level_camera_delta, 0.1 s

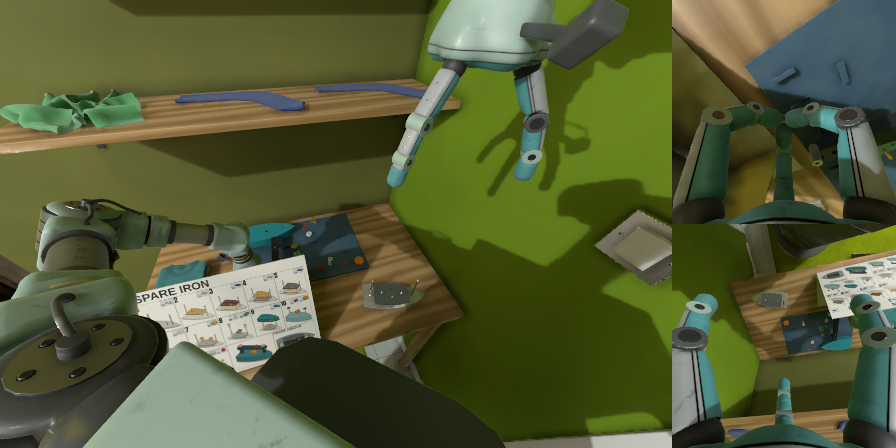R 132 127 251, 0 100 0, -91 0 42, 142, tips 0 -82 147, 71 41 147, -71 41 147. L -281 695 418, 0 100 0, -26 0 97, 6, tips 0 10 133, 10 -6 132, -10 -6 132. Base. Camera 746, 0 70 72, 100 0 0

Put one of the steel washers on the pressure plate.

R500500500 L500489500500500500494t500497497i495503497m505503497 B500500500
